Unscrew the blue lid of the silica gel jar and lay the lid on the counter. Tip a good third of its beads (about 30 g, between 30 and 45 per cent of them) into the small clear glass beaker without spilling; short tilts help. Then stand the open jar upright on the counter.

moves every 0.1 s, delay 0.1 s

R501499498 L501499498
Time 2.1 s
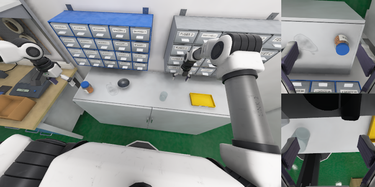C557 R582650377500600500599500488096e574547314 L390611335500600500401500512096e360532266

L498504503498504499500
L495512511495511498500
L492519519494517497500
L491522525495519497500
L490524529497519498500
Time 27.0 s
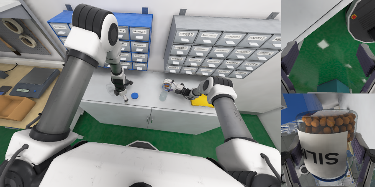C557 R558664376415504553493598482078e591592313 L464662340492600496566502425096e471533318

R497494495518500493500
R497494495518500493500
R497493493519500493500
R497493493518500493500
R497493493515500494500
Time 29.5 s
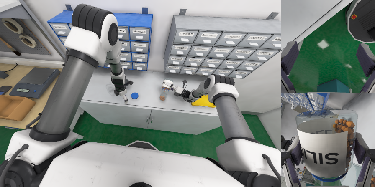C557 R555659371415492552517590541078e591590314 L464662340492600496566502425096e471533318

hold
hold
R499499499499500500500
R500502502493500503500
R502504505486500506500
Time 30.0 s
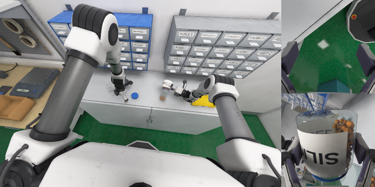C557 R555659371415493552516591539078e591590313 L464662340492600496566502425096e471533318

R502506506483500507500
R502506505484500506500
R501503503489500504500
hold
hold
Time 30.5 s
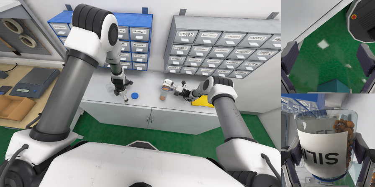C557 R557662374415497553506598516078e591592313 L464662340492600496566502425096e471533318

hold
hold
hold
R498496496506500497500
R497494493513500495500
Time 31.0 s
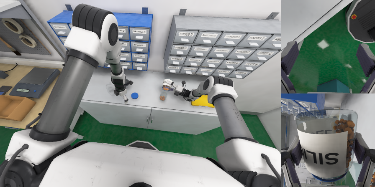C557 R557662374415497553507598517078e591591313 L464662340492600496566502425096e471533318

R496492492516500494500
R496492492516500494500
R496492492516500494500
R497493492515500494500
R497495494510499496500
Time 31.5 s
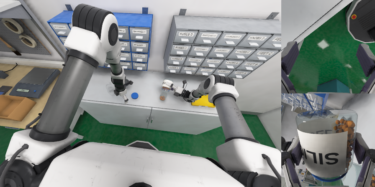C557 R555658370415492552517589543078e591590314 L464662340492600496566502425096e471533318

R499497498503499499500
R500500502494500502500
R501503505488500505500
R502505506485500506500
R502506505484500506500
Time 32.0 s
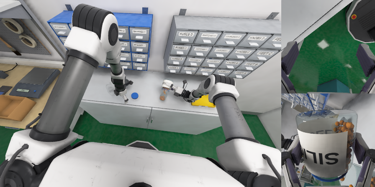C557 R555659371415493551515591538078e591591313 L464662340492600496566502425096e471533319

R502505505484501506500
R501504504485501506500
R500502502491500504500
R500500500
hold
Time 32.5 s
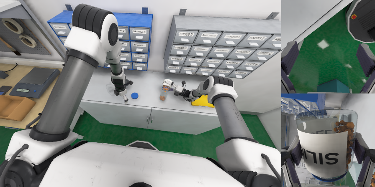C557 R556662374415496553506598516078e591592313 L464662340492600496566502425096e471533318

hold
hold
hold
hold
hold
